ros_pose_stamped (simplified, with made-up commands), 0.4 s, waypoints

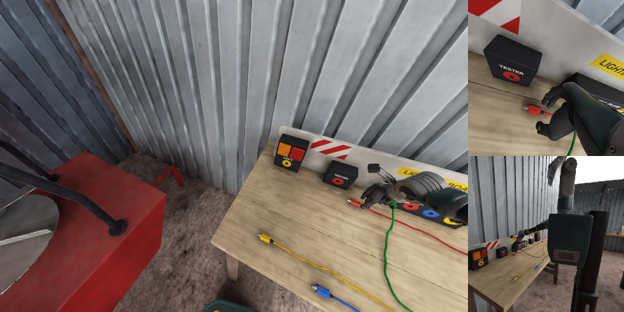R 555 -399 45, -11 21 -97, 86 -48 -20, 37, tips 15 21 124, 24 73 125, 6 73 125, -10 40 66, -22 39 59. Base. Camera 132 13 621, 68 16 -71, 22 -97 0
pose: {position: {x: 0.5555, y: -0.3992, z: 0.0450}, orientation: {x: -0.859, y: -0.497, z: -0.008, w: 0.120}}
gripper: {position: 0.0366}
thumb: {thumb_x: 0.0150, thumb_y: 0.0215, thumb_z: 0.1239}
index: {index_x: 0.0235, index_y: 0.0730, index_z: 0.1250}
middle: {middle_x: 0.0062, middle_y: 0.0732, middle_z: 0.1250}
ring: {ring_x: -0.0098, ring_y: 0.0402, ring_z: 0.0658}
little: {little_x: -0.0216, little_y: 0.0391, little_z: 0.0590}
base: {forward: 0.0000, left: 0.0000, turn_left: 0.000}

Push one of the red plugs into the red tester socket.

pose: {position: {x: 0.5624, y: -0.3935, z: 0.0110}, orientation: {x: -0.858, y: -0.499, z: -0.004, w: 0.121}}
gripper: {position: 0.0255}
thumb: {thumb_x: 0.0152, thumb_y: 0.0270, thumb_z: 0.1246}
index: {index_x: 0.0233, index_y: 0.0660, index_z: 0.1260}
middle: {middle_x: 0.0061, middle_y: 0.0661, middle_z: 0.1257}
ring: {ring_x: -0.0103, ring_y: 0.0402, ring_z: 0.0665}
little: {little_x: -0.0214, little_y: 0.0391, little_z: 0.0591}
base: {forward: 0.0005, left: 0.0000, turn_left: 0.001}
